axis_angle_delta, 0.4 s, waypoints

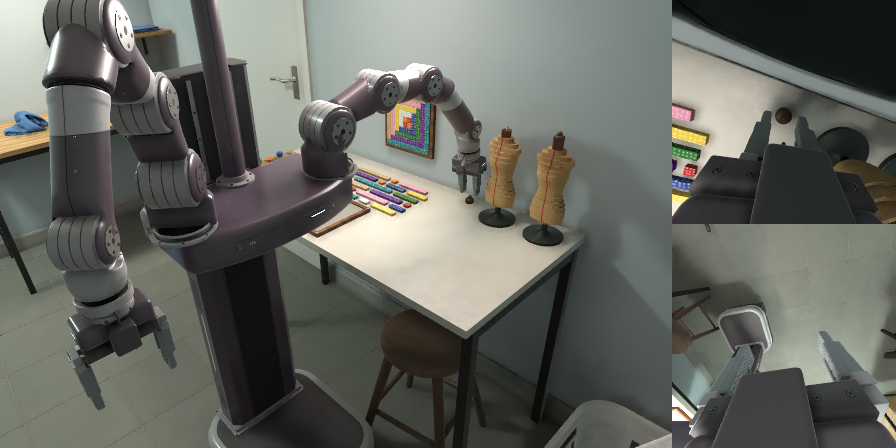R 306 -400 1006, 0 0 -100, 0 -100 0, 94. L 75 757 808, -3 20 -98, 99 16 1, 36. Base. Camera 888 -491 1514, -67 56 -49, 66 75 -6

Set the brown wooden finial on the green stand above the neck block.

right position: 0.0 0.0 0.0
left position: -0.1 0.1 -3.3; rotation: 0.96 0.26 -0.04 0.4
base: 0.0 0.0 0.0
